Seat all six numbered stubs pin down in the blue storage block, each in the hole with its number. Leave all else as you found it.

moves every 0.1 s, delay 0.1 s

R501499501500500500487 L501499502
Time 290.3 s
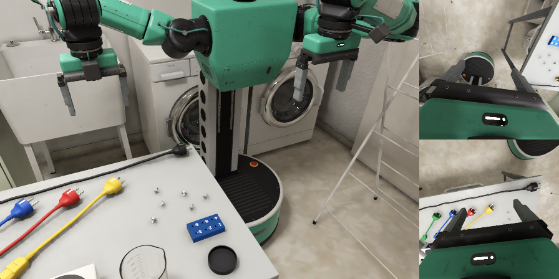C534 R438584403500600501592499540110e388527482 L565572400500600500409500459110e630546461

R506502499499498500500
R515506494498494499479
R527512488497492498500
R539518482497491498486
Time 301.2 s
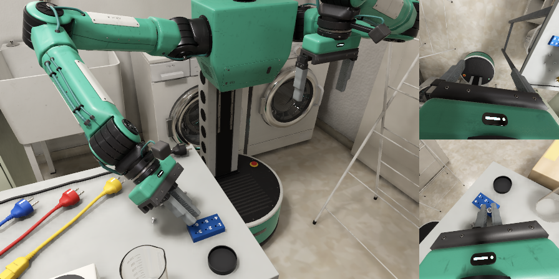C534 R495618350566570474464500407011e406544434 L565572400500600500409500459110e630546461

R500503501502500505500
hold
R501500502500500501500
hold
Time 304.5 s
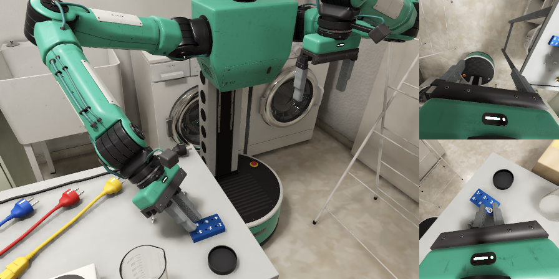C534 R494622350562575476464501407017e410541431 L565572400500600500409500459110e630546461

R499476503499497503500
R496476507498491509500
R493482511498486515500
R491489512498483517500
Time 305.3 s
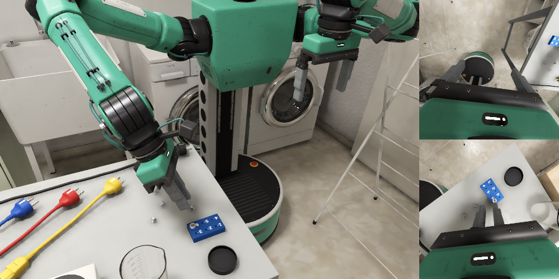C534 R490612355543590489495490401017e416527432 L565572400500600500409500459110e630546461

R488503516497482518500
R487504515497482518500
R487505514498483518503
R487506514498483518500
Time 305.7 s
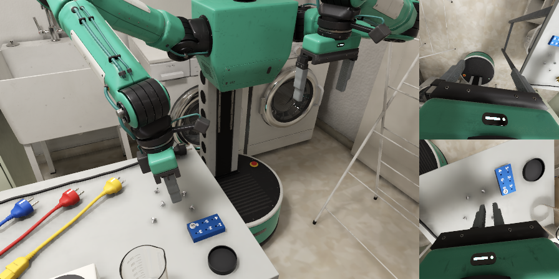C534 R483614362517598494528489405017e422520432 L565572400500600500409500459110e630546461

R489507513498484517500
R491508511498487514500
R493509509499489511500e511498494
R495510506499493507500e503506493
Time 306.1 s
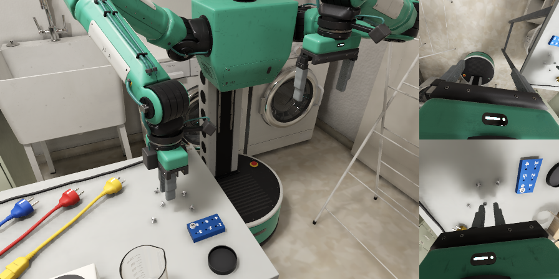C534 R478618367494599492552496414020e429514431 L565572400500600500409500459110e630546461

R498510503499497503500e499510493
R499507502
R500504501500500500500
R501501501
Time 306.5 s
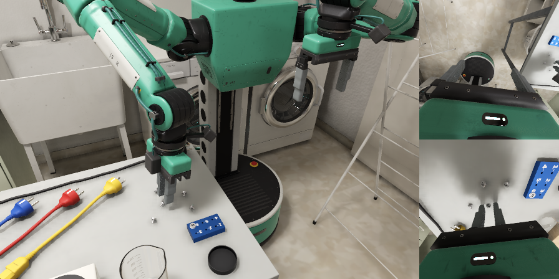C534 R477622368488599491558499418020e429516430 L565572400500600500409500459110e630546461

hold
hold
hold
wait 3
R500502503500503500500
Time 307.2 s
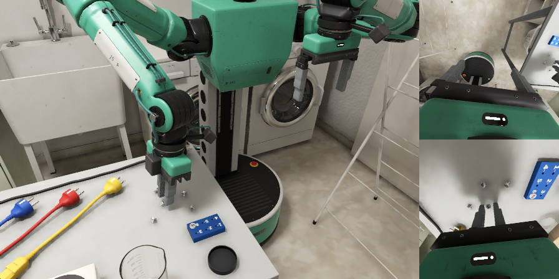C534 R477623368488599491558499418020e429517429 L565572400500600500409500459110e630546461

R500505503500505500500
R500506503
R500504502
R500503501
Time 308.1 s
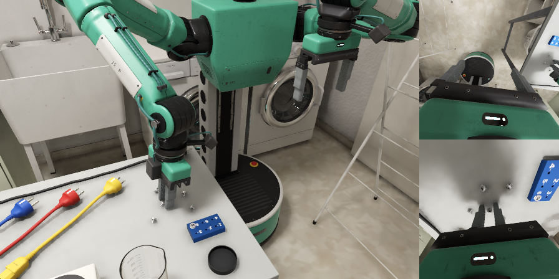C534 R477626369487599491554500416020e430517428 L565572400500600500409500459110e630546461

hold
hold
hold
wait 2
R501490501500501499500
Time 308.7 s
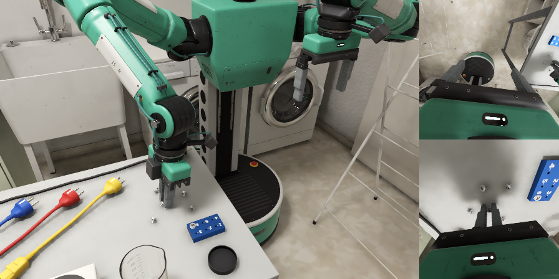C534 R477626369487599492554500416011e430517428 L565572400500600500409500459110e630546461

R502481499500503497500
R506479495501509490500
R510483491502514484500
R511489488502515481500
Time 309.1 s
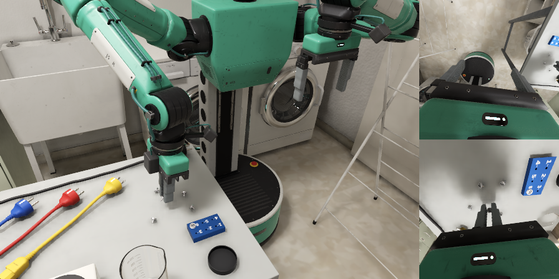C534 R478620368494600493548496412011e426518430 L565572400500600500409500459110e630546461

R513492487501516480500
R514493486502516479500
R515494485502516479500
R515495484501516479500
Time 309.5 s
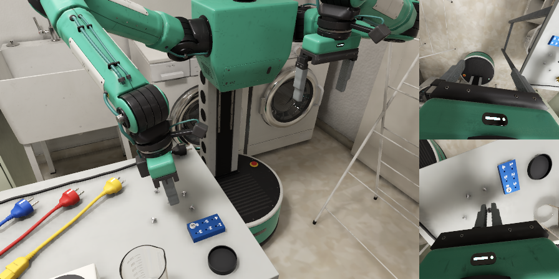C534 R483617361522597494523489403011e417526432 L565572400500600500409500459110e630546461

R515496485501516480500
R514497485502517480500
R514497485502516480500
R514497485501516480500
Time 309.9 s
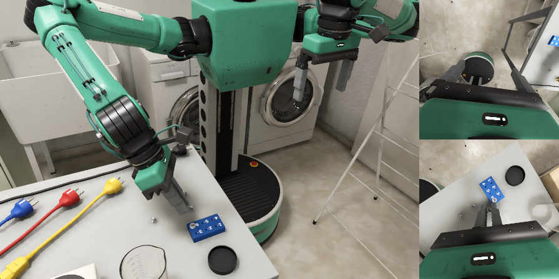C534 R490616354548587488494489401011e411536432 L565572400500600500409500459110e630546461

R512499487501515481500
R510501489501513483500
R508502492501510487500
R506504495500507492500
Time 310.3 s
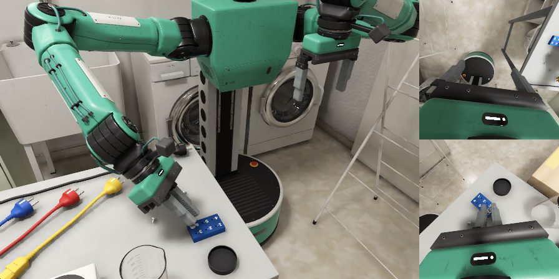C534 R494616348565573478472496404011e407545432 L565572400500600500409500459110e630546461

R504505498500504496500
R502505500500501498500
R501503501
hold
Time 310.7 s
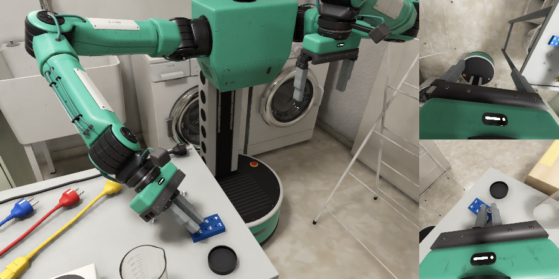C534 R496618345570565472463500407011e407549431 L565572400500600500409500459110e630546461

R500499502
hold
hold
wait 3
R501496501498500495500
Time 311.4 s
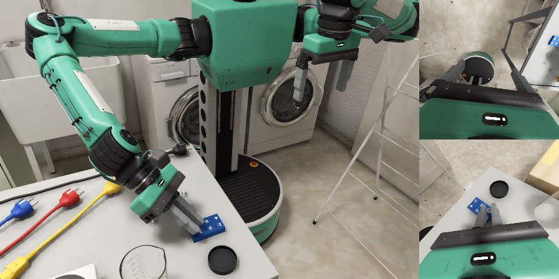C534 R496619345571565472464500407011e407549431 L565572400500600500409500459110e630546461

R501494501496500490500
R499496501496500489500
R499498501496500489500
R500500501497500492500
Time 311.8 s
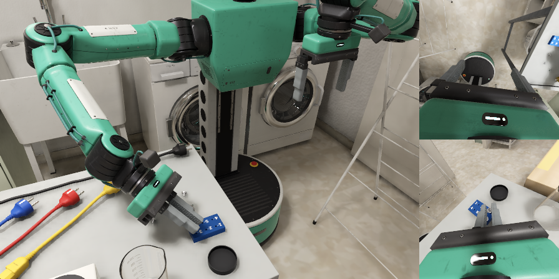C534 R496618345577556470464500407011e403555433 L565572400500600500409500459110e630546461

R500501501498500496500
R500499501499500498500
R500499502
hold
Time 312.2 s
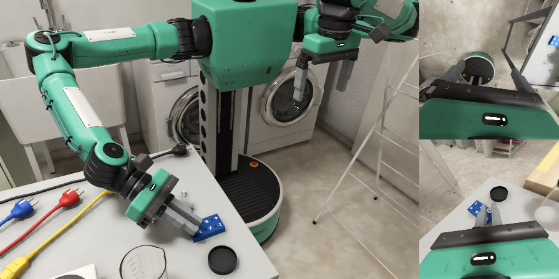C534 R496619345582548468464500407011e401560435 L565572400500600500409500459110e630546461

hold
hold
hold
hold
hold
hold
R502498501
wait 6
R500500502
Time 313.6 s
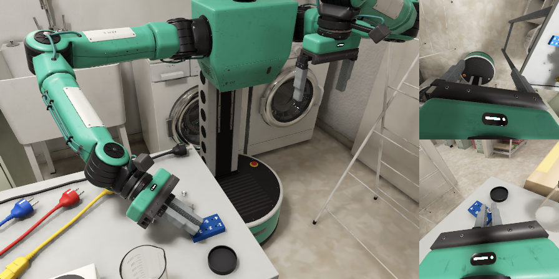C534 R496619345582548468464500407011e402560435 L565572400500600500409500459110e630546461

R499502503
hold
hold
R501499501
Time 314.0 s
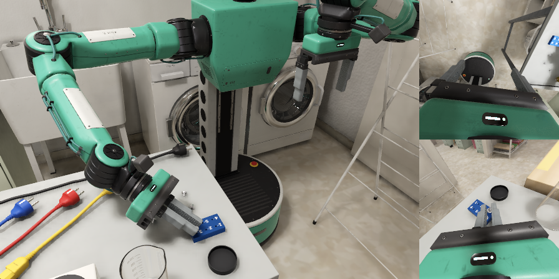C534 R496620346582548468464500407011e401561435 L565572400500600500409500459110e630546461

hold
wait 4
R500499501
R500500501
R501500502500500501500
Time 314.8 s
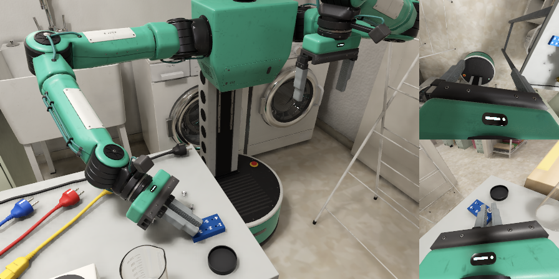C534 R496620345582548468464500407011e401561435 L565572400500600500409500459110e630546461

R501500502
hold
hold
hold
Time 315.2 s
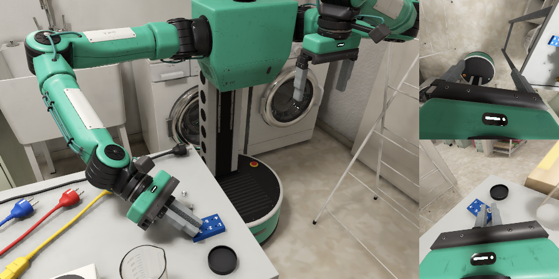C534 R496621345581549468464500407011e402560434 L565572400500600500409500459110e630546461

R500499502
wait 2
R500499501500500500510
R500499501500500500506
hold
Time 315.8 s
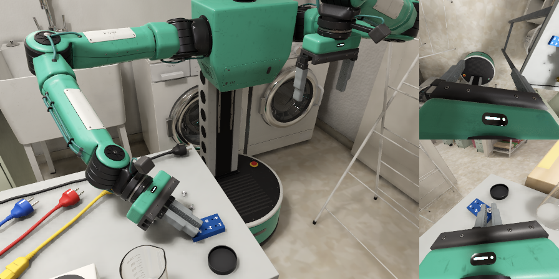C534 R496621346581549468464500407012e402561434 L565572400500600500409500459110e630546461

hold
hold
hold
hold
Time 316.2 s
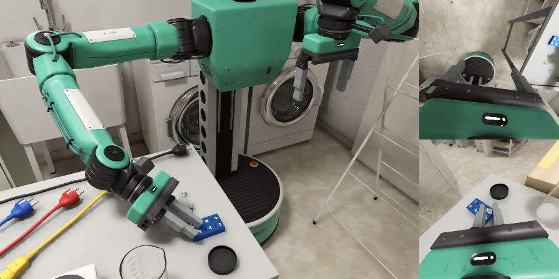C534 R496621346581549468464500407017e402561434 L565572400500600500409500459110e630546461

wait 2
R500488501499498501500
R499477502498495503500
R497477504495489508500
R494484506492484513500
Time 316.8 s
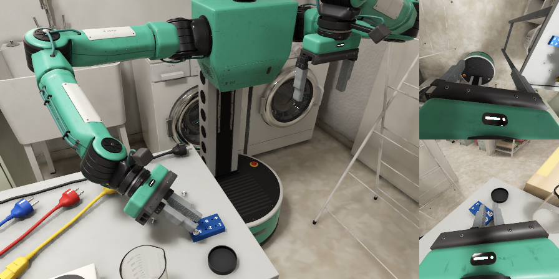C534 R495615346581551472469497405017e401559435 L565572400500600500409500459110e630546461

R493490507492482516500
R491495507492481516500
R491497507491480516500
R490499507491481516500
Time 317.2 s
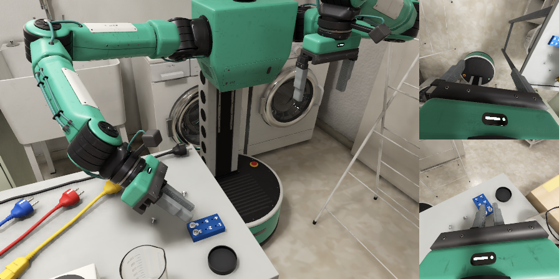C534 R493612348575564485495483402017e404553433 L565572400500600500409500459110e630546461

R490500508492481516500
R490500508492481516500
R490501508491480516500
R489502508491481516500
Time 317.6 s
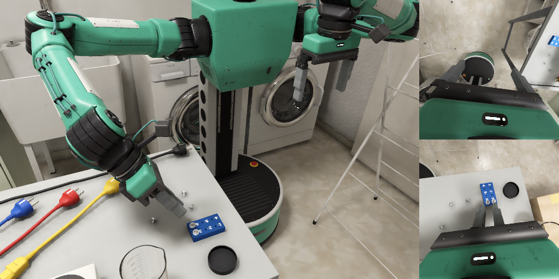C534 R487613351558581497534472410017e407548431 L565572400500600500409500459110e630546461

R488502508492481516500
R488502508492481516500
R488503507492481516500
R488503507491481516503
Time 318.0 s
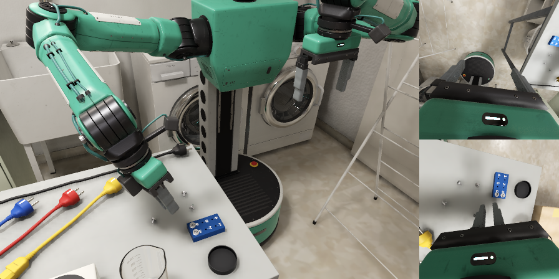C534 R482614353540592500561473426017e410543430 L565572400500600500409500459110e630546461

R488503507491481516500
R488504507492481516500
R489504507492481516500
R490505506492482515500
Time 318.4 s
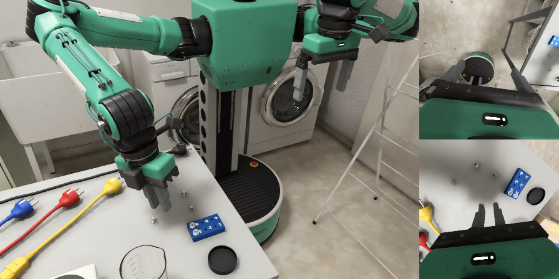C534 R476616356515599495587484454020e412539430 L565572400500600500409500459110e630546461

R491506505493484513500
R493507504494487511500
R495508503496492507500
R498509503498496504500
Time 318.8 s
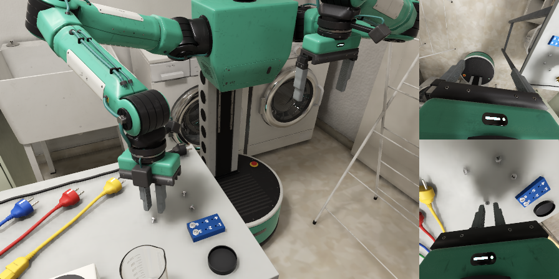C534 R473620358499599487597498476020e413536430 L565572400500600500409500459110e630546461

R499508502499498502500
R500505502
hold
hold
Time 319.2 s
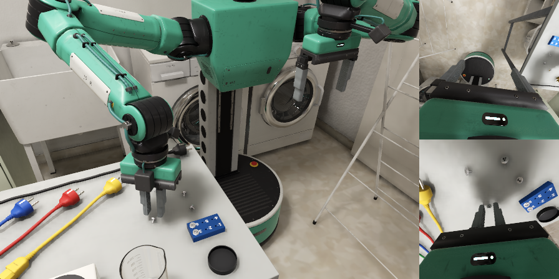C534 R472623358497599486598500479020e413537430 L565572400500600500409500459110e630546461

R501499501
hold
hold
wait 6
R499502502499500500500
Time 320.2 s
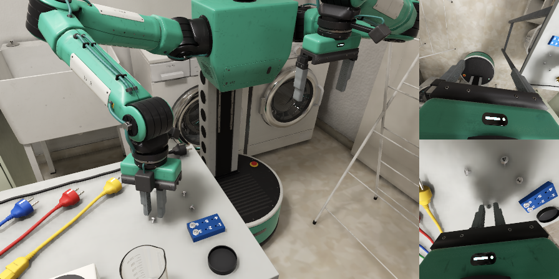C534 R472623358497599486598500479020e413537430 L565572400500600500409500459110e630546461

R499505502
R500505502499500500500
R501504502
R500503502
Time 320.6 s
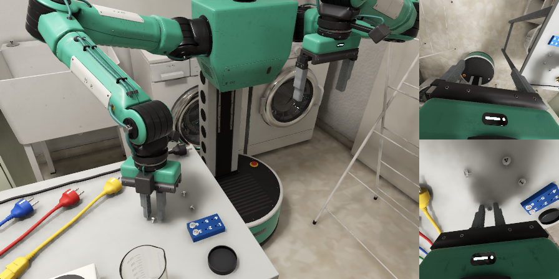C534 R472625358497599485598500479020e413537430 L565572400500600500409500459110e630546461

R500501501
hold
hold
R501498501500500500480
hold
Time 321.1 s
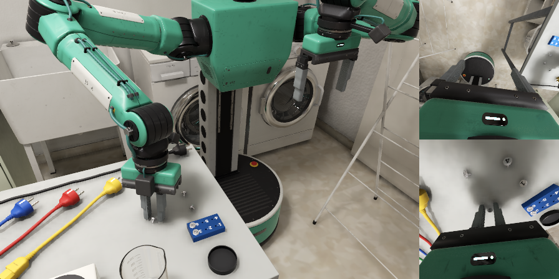C534 R472627358497599485598500479020e413538429 L565572400500600500409500459110e630546461

R500499501
hold
hold
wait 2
R501490502500502499500
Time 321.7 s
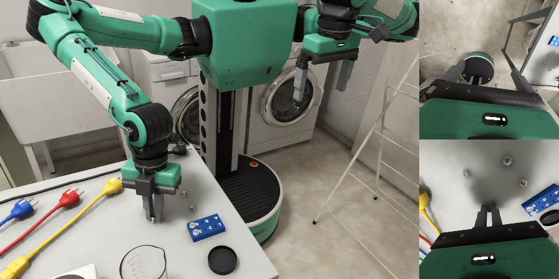C534 R472627358497599485598500479011e413538429 L565572400500600500409500459110e630546461

R503482501501504497500
R506481501504510493500
R509485500506517489500
R511489499507520487500
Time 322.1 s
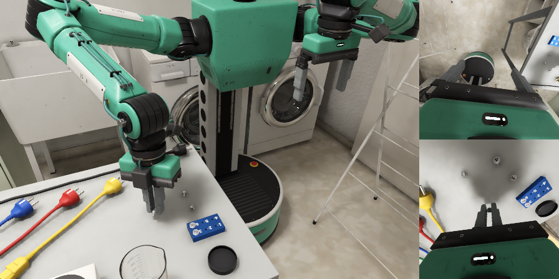C534 R474620358503599489594493467011e412537430 L565572400500600500409500459110e630546461

R513492499507520487500
R513494499507520487500
R514495499507521486500
R514495499506520486500
